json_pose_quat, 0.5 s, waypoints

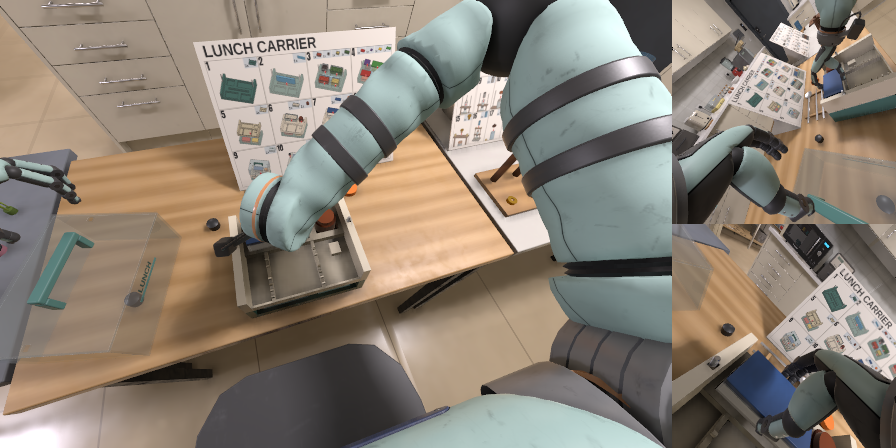R 432 -3 97, -1 2 -100, 100 1 -1, 50, tips 13 7 105, 18 69 105, 4 70 104. L 448 283 213, 0 0 -100, -67 74 0, 61, tips 13 -3 104, 18 -76 105, 3 -76 106. Base. Camera 177 -21 511, 47 -19 -86, -28 -96 6
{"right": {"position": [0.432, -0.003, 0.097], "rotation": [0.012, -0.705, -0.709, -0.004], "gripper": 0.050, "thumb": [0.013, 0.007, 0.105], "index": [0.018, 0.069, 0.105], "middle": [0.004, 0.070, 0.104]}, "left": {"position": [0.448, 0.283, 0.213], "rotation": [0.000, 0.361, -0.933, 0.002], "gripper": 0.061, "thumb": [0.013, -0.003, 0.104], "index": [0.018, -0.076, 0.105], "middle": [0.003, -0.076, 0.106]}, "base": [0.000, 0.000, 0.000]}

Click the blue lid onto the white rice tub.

{"right": {"position": [0.432, -0.005, 0.091], "rotation": [0.011, -0.708, -0.706, -0.002], "gripper": 0.036, "thumb": [0.014, 0.032, 0.101], "index": [0.017, 0.053, 0.103], "middle": [0.004, 0.062, 0.103]}, "left": {"position": [0.450, 0.282, 0.213], "rotation": [0.001, 0.361, -0.933, 0.002]}}
